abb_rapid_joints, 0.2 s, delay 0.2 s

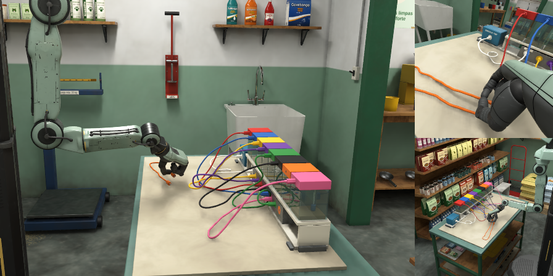R joints 5 -10 103 29 -59 -8, 501 88 43, -2 40 -91, 100 6 0, 0, tips 24 46 129, 25 63 131, 8 52 77, -13 50 69. Torso joints 821. Base. Camera 31 -1440 595, 37 90 -24, 93 -37 2
MoveAbsJ [5.5,-10.5,102.7,28.8,-58.7,-8.5], vmax, fine, tool0;
g_MoveTo 0.0;
Set_thumb [24.3,45.6,128.9];
Set_index [25.4,62.9,131.4];
Set_middle [8.2,51.9,77.3];
Set_ring [-13.4,49.8,69.2];
Set_torso [821.1];
Set_base [0.0,0.0,0.0];

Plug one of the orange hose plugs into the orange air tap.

MoveAbsJ [6.0,-10.5,104.6,28.7,-60.7,-8.0], vmax, fine, tool0;
Set_thumb [24.3,59.6,120.9];
Set_index [28.4,48.9,121.4];
Set_middle [8.2,53.9,75.2];
Set_ring [-13.5,52.2,66.3];
Set_base [0.1,0.0,0.0];
